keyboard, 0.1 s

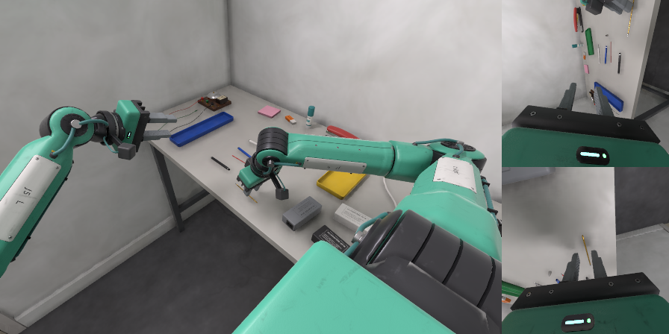R 2 537 514, -22 94 28, -78 0 -63, 24. L -203 334 531, 63 39 67, -47 88 -7, 36. Camera 573, 0 66 75, 100 0 0

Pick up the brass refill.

R> f2 s1
